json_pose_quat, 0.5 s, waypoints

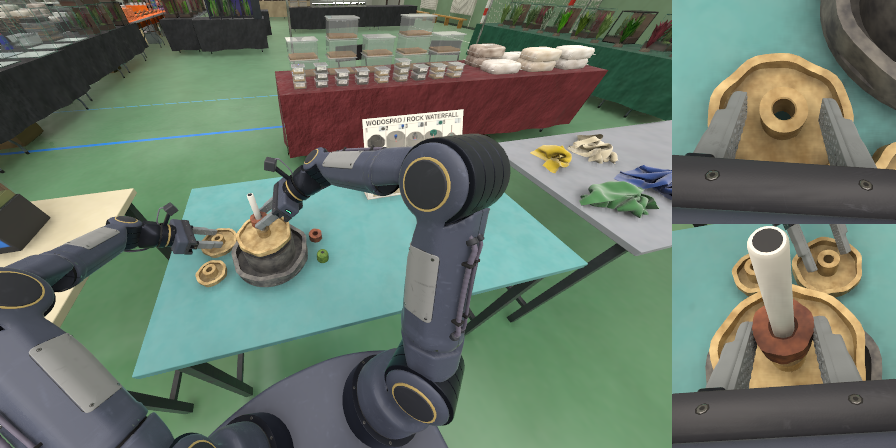R 515 3 173, 18 75 -64, 97 -23 0, 42. L 628 169 33, 19 -74 -64, -97 -25 0, 54. Base. Head -21 47. Camera 48 -28 606, 63 -25 -73, -37 -93 0
{"right": {"position": [0.515, 0.003, 0.173], "rotation": [0.262, -0.710, -0.562, -0.334], "gripper": 0.042}, "left": {"position": [0.628, 0.169, 0.033], "rotation": [0.259, 0.717, -0.555, 0.334], "gripper": 0.054}, "base": [0.000, 0.000, 0.000], "head": [-0.375, 0.820]}

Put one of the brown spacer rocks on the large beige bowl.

{"right": {"position": [0.514, 0.002, 0.148], "rotation": [0.263, -0.712, -0.561, -0.330], "gripper": 0.034}, "left": {"position": [0.629, 0.166, 0.027], "rotation": [0.259, 0.717, -0.555, 0.335]}}
